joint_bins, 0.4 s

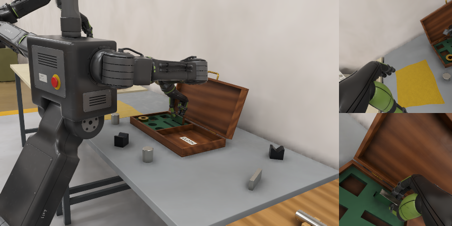R joints 85 10 -102 82 49 -78 96, 566 -6 64, -1 -1 -100, 97 -26 0, 9, tips 15 36 124, 23 59 125, 6 59 125, -10 43 56, -22 42 51. L joints 46 111 -5 118 111 -84 25, 311 398 404, 0 0 -100, -100 0 0, 96, tips 15 12 123, 21 -106 124, 4 -106 125, -13 -107 122, -28 -104 102. Torso joints 453. Base. Camera -559 -951 522, 72 63 -29, 67 -74 4

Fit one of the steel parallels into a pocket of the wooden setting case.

127 126 127 122 127 131 124 0 128 127 128 128 128 128 128 128 128 128 128 128 128 128 128 128 128 128 128 128 128 128 255 128 128 128 128 128 128 128 128 128 128 128 128 128 128 128 128 128 128 128
